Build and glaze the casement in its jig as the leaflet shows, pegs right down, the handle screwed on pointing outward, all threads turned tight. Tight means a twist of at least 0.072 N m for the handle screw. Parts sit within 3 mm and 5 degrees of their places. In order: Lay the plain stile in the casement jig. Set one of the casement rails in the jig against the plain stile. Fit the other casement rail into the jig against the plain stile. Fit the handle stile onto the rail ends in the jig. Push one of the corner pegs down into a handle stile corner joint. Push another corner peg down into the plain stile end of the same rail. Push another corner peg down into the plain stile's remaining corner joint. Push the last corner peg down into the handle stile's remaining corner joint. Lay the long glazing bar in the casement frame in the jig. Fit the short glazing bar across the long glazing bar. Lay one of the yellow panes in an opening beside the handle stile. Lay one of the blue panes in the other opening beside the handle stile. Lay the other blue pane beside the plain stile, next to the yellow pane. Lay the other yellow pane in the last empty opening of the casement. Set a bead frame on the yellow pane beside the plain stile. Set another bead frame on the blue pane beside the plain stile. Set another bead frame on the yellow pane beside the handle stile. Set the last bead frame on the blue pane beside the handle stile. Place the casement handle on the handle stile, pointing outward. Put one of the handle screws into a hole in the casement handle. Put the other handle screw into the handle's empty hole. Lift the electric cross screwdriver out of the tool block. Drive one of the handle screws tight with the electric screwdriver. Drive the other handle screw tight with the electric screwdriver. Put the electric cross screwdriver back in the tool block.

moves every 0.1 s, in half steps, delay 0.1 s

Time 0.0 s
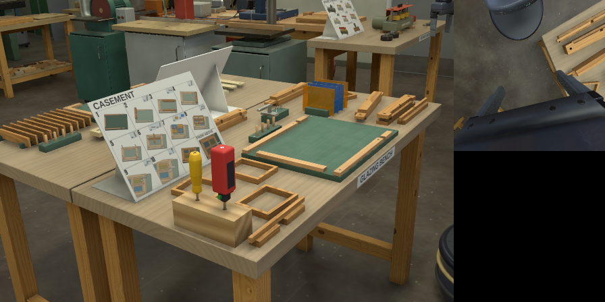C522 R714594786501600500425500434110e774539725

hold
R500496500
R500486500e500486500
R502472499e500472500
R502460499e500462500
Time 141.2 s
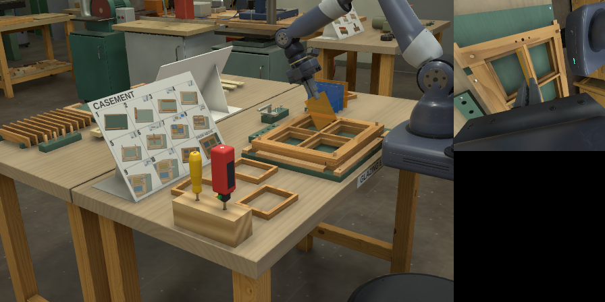C522 R569624668540588473569452446003e603522647

R501500498
R502502501499500502500
R505506503
R507504502496500501500
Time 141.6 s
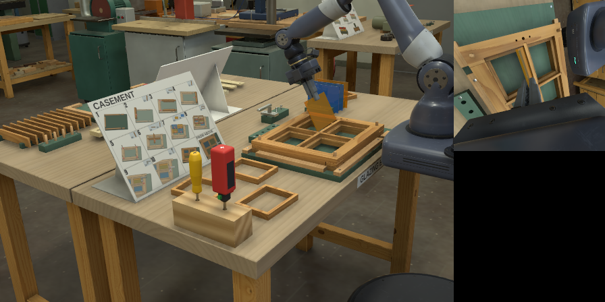C522 R568625668539588473570453447003e602522647

hold
hold
hold
R502504499
R504510499
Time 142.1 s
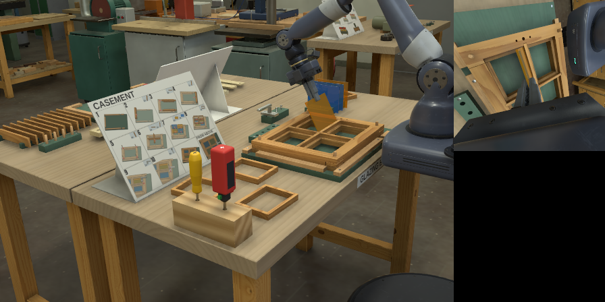C522 R569626668539588472570452447003e603522648

R504510499
R502506499501500502523
R502502499
hold
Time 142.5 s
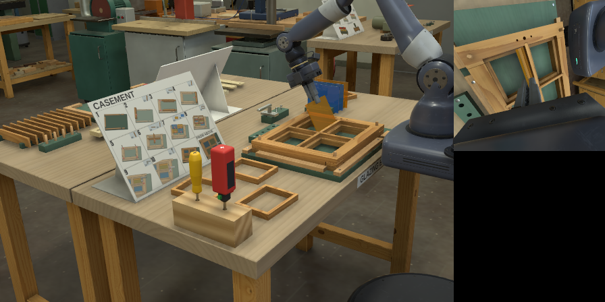C522 R569628668538588472570452447004e602523648

hold
hold
hold
R501502502
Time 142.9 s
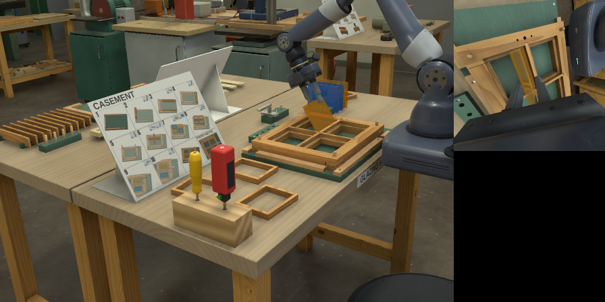C522 R569628668538588472570453447026e602523648

R493510506
R486520510
R481526514
R483528513
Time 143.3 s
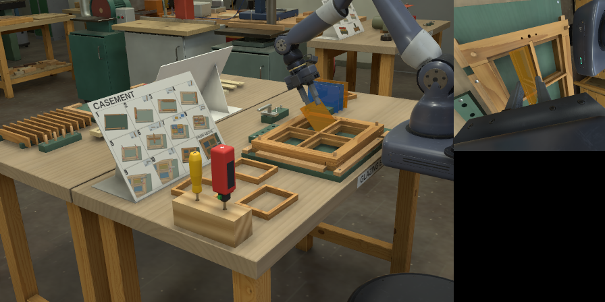C522 R567631670538588472570452447026e600525650

R485528513
R487530512
R488532510
R490532509
